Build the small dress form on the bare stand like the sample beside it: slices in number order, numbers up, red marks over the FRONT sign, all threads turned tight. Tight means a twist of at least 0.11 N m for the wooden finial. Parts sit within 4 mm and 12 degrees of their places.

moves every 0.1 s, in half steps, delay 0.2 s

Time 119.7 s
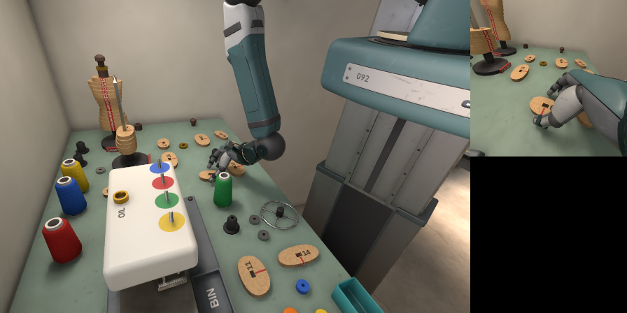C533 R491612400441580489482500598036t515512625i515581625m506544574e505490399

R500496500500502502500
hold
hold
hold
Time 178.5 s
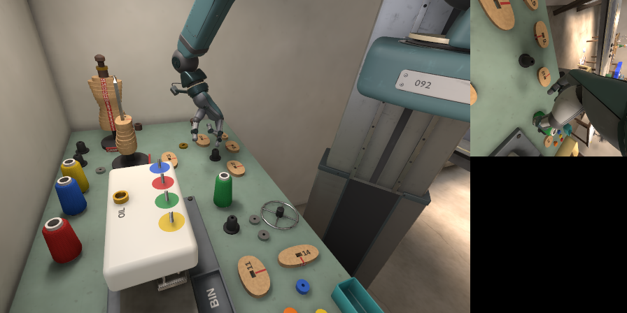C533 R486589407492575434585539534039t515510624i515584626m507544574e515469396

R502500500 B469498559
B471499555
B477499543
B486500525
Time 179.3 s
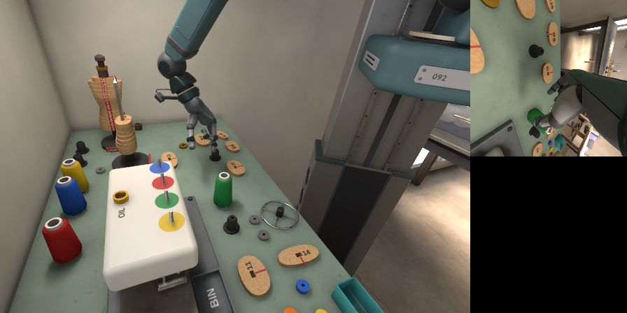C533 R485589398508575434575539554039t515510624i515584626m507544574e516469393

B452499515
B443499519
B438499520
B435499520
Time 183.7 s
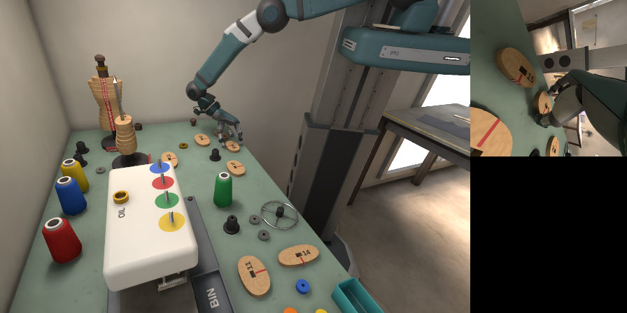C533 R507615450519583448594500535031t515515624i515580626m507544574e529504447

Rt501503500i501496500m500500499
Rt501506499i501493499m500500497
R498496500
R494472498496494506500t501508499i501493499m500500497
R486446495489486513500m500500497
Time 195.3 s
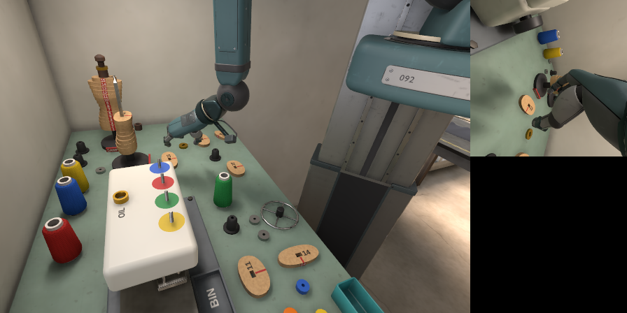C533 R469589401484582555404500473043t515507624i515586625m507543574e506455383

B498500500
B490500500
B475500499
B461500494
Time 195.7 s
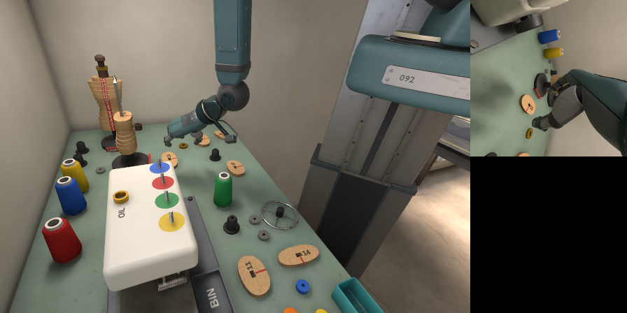C533 R469589401484582555404500472043t515507624i515586625m507543574e506455383

B457501488
B464501488
B479501489
B489501498
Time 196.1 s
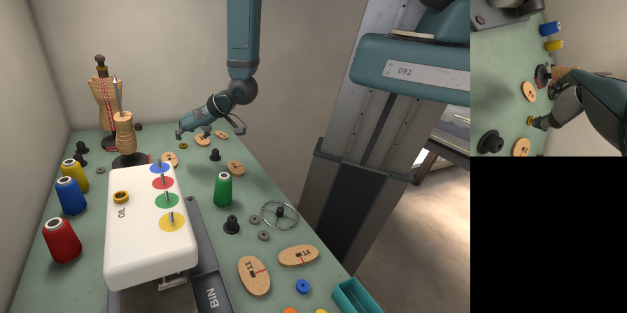C533 R476589414483582554404500471043t515507624i515586625m507543574e512455394

B486501518
B475501540
R504498504 B469500547
B471500542
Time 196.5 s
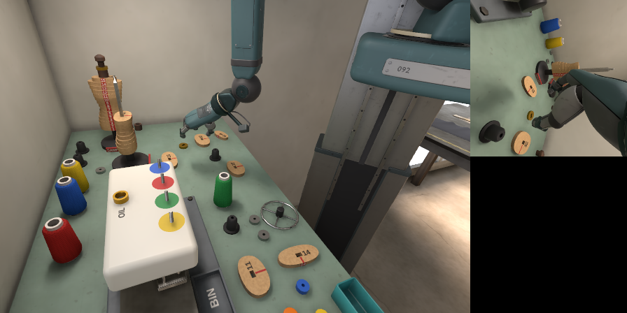C533 R477589415482582554405500468043t515507624i515586625m507543574e515455399

B480501528
R496502496
R498500500
R500500500
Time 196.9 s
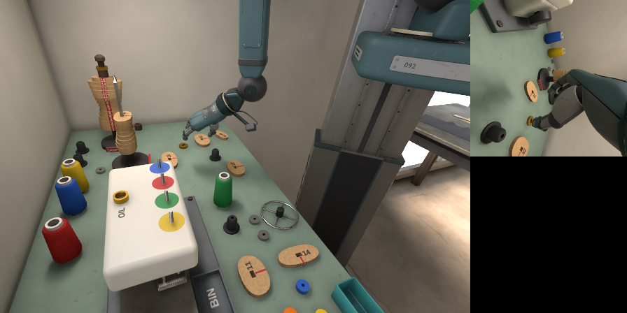C533 R479589414476582552409500459043t515507624i515586625m507543574e518455400

hold
hold
hold
hold
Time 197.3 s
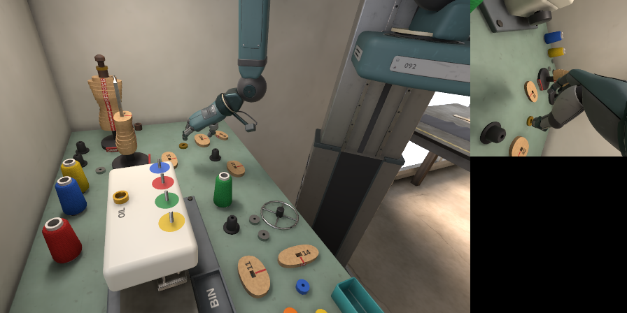C533 R479589413477582552409500459043t515507624i515586625m507543574e518455401

hold
hold
R524512498 B500500500
R550526496502500500500
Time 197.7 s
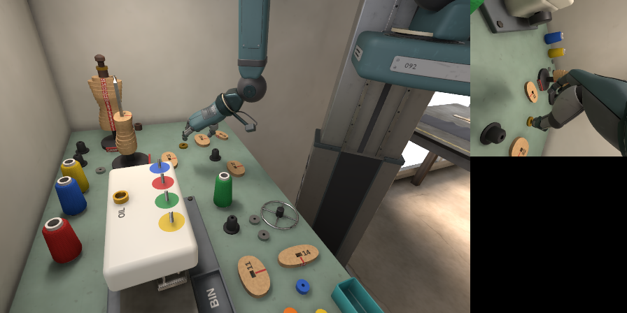C533 R479589413477582552409500459043t515507624i515586625m507543574e518455400

R579542492
R593554492504502502500
R601562492
R599562492504502502500
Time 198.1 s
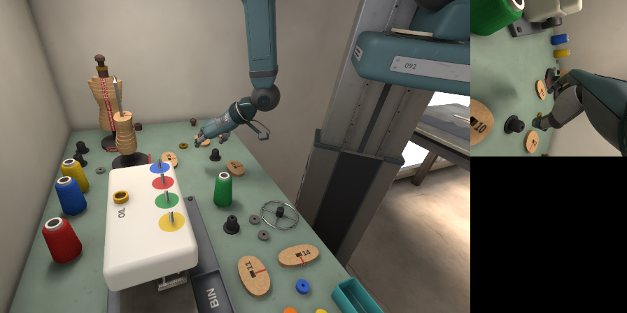C533 R491595412476582553409500459043t515507624i515586625m507543574e517460401

R581554495
R558544497
R530526498502500500500
hold
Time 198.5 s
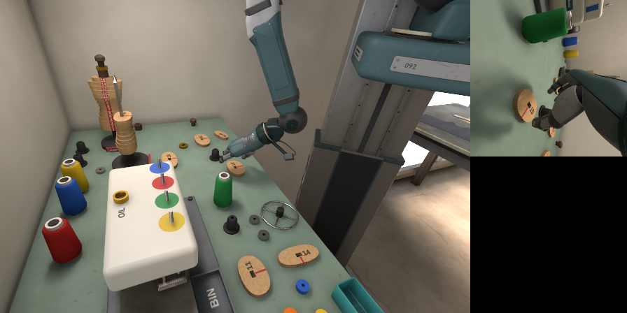C533 R509607410476580555408500460043t515507624i515586625m507543574e515479404

hold
hold
R500512500
R500524500t500505500i500495500
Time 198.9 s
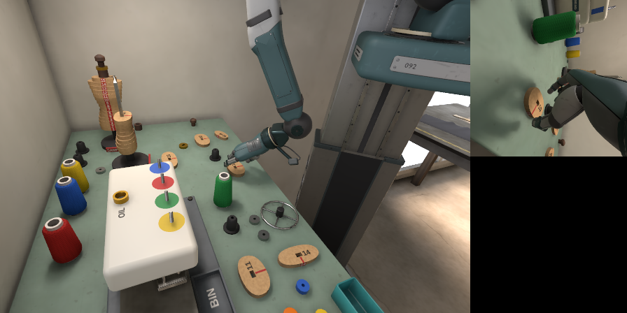C533 R512609410476580555408500460043t515507624i515586625m507543574e515484405

R500528500
R500522500i500495500
R500512500t500504500i500495500
Ri500495500
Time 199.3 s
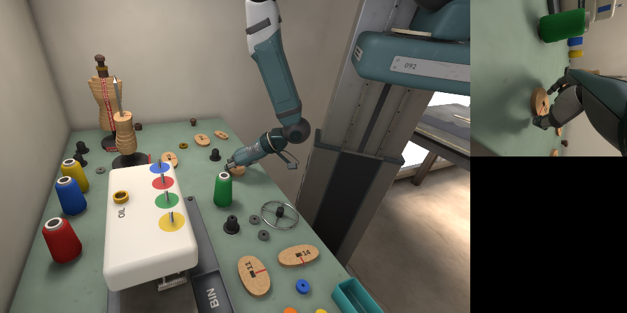C533 R512614410476580555408500460037t515511624i515582625m507543574e515488405

Rt500503500i500495500
Rt501500500i500499500
Rt501504500i500496500m500500499
Rt500506499i500494499m500500497
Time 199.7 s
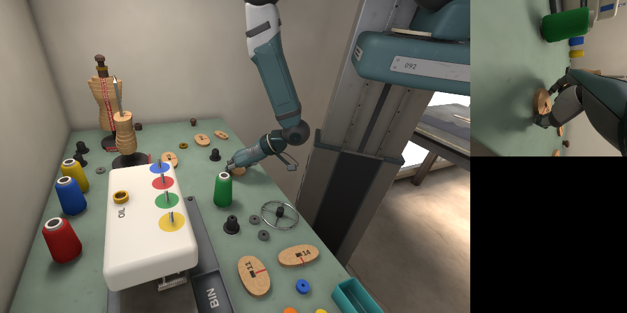C533 R512615410476580555408500460033t515513625i515579626m507543574e515489405

R498496500t500507499i500493499
R492474501t500507499i501493499m500500497
R480448502t500508499m500500497
R455428504500498500500m500500497
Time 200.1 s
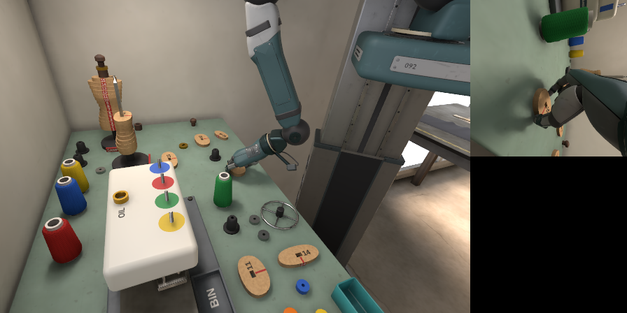C533 R511614410476580555408500460032t515513624i515578625m507543571e515489405

R429416506t500507500m500500497
R415412509500496498500
R409410509m500500497
R411410509500496500500
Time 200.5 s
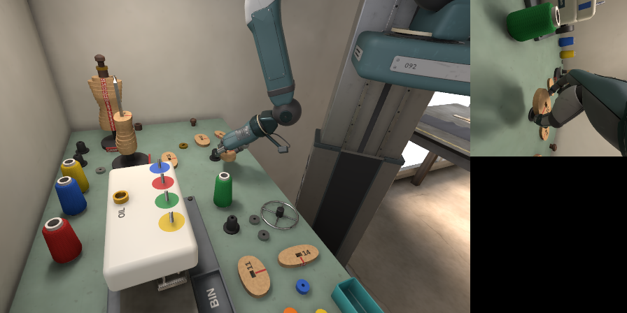C533 R500598411475580555409500459032t515514624i516578625m507543568e515472403

R411410509
R411410509m500501499
R411410509500498502500
R413412507
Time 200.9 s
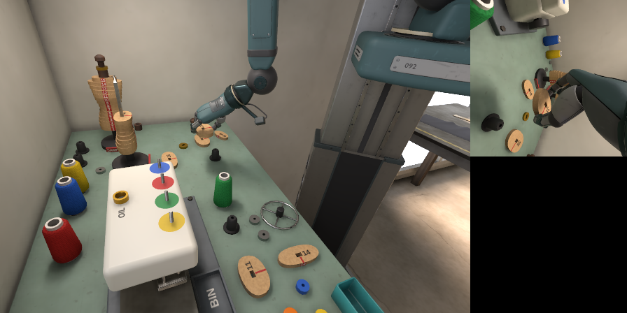C533 R482580413474580554410501457032t515514625i516578625m507543565e520449400

R415414507500498500500
R429428506500498500500
R448444504
R472470502502498502500
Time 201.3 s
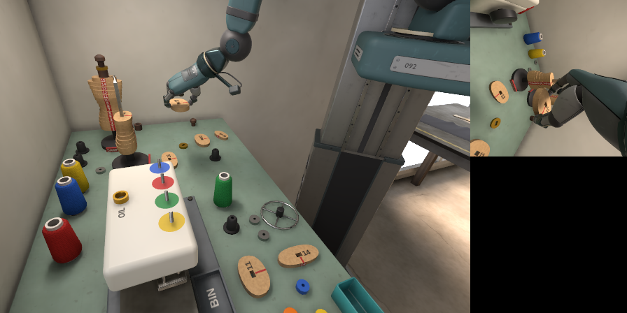C533 R464561415473580554411500455033t515514625i516578625m507544565e528434397

hold
hold
R500500500
hold
B508500494
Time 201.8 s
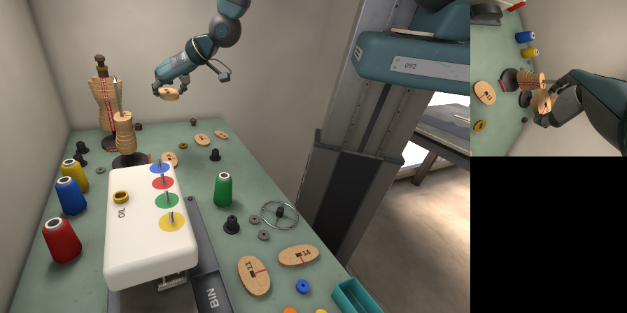C533 R458556416472579554411500454033t515514625i516578625m507544565e530430396

B522500485
B537499474
B549498465
R500500498 B557498460
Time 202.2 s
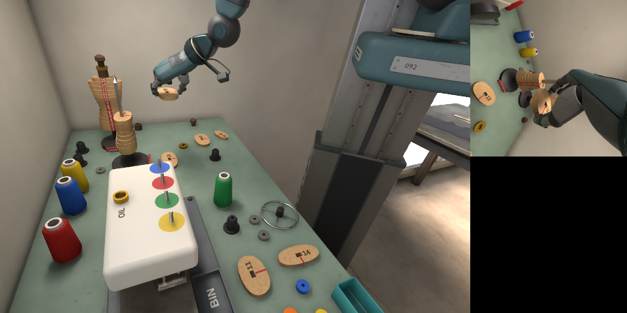C533 R457556415473579555410499456033t515514625i516578625m507544565e529430394

B560498460
R500500502 B557498461
B551498464
B540499472
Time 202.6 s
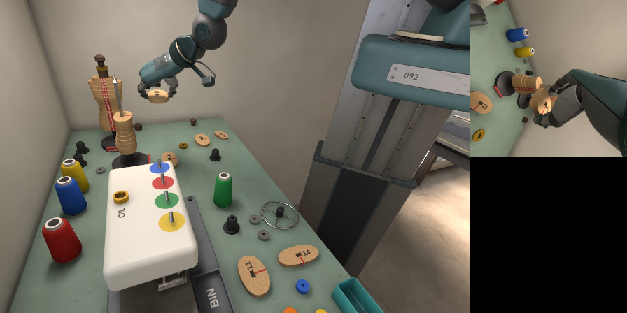C533 R452556408480579558406500467033t515514625i516578625m507544565e521430381

R502500504498500500500 B527499483
R500500500 B512500493
R502498502
hold
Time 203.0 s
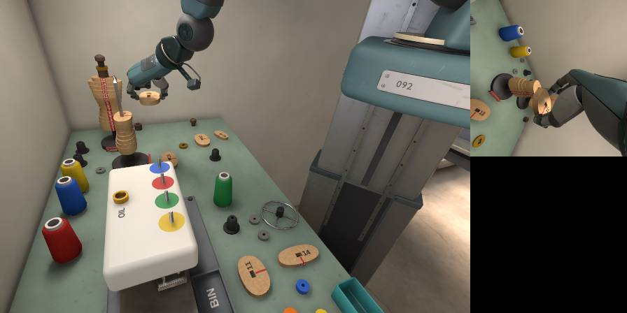C533 R447556405485579559403500474033t515514625i516578625m507544565e514430372

hold
hold
R480480502
R461458509
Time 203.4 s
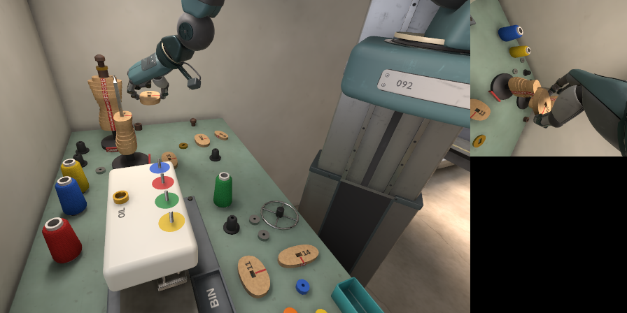C533 R448556405484579559403500474033t515514625i516578625m507544565e514430371

R453446510500498500500
R453446506
R449448506500498498500
R447452506500496498500
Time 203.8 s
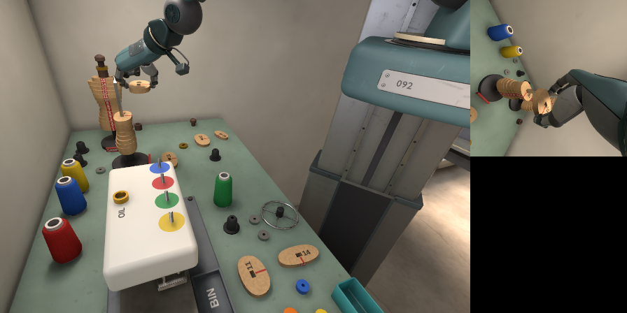C533 R440548407484580558404500473033t515514625i516578625m507544565e515427370

R443460505502496500500
R444472503502496502500
R462486503
hold
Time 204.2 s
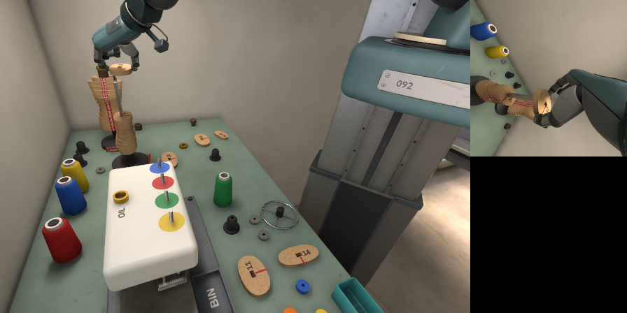C533 R429538408483579558404501471033t515514625i516578625m507544565e516426368

hold
hold
R500500498
R498502498
